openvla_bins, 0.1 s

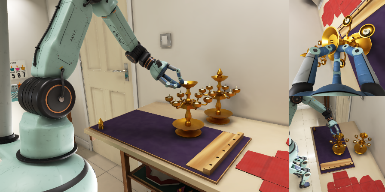R 157 -53 875, 79 59 -16, -49 77 42, 4, tips 0 -12 146, 7 5 144, -8 5 144. Base. Camera 418, -6 -97 -25

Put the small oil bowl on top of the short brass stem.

128 128 128 128 128 128 55 128 119 128 135 132 129 121 132 129 128 128 128
